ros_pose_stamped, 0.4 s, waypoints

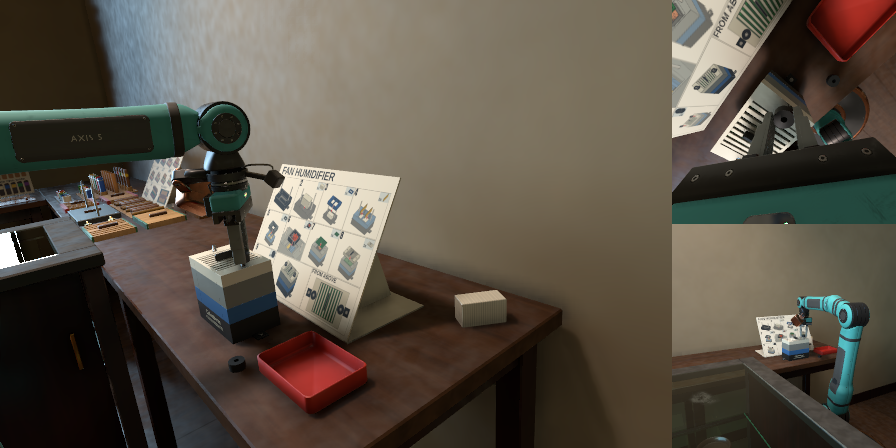R 490 -29 157, 0 0 -100, -53 -85 0, 26. Camera 250 -765 407, 50 82 -27, 84 -54 -10
pose: {position: {x: 0.4900, y: -0.0294, z: 0.1573}, orientation: {x: -0.961, y: 0.275, z: -0.002, w: 0.002}}
gripper: {position: 0.0261}

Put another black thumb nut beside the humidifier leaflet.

pose: {position: {x: 0.4915, y: -0.0265, z: 0.1707}, orientation: {x: -0.962, y: 0.273, z: -0.001, w: 0.002}}
gripper: {position: 0.0001}
